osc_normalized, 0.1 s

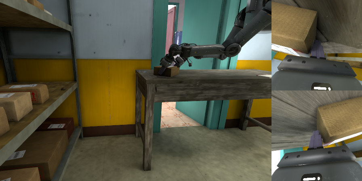R 602 -60 662, 65 0 -76, 22 96 19, 0. L 686 128 655, 43 -33 -84, 43 89 -14, 0. Base. Camera 574 1317 827, 25 -93 -26, -97 -26 2

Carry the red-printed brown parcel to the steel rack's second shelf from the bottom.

[0.000, 0.000, 0.019, 0.000, 0.000, 0.000, 0.98, 0.000, 0.000, 0.025, 0.000, 0.000, 0.000, 0.99, 0.000, 0.000, 0.000]
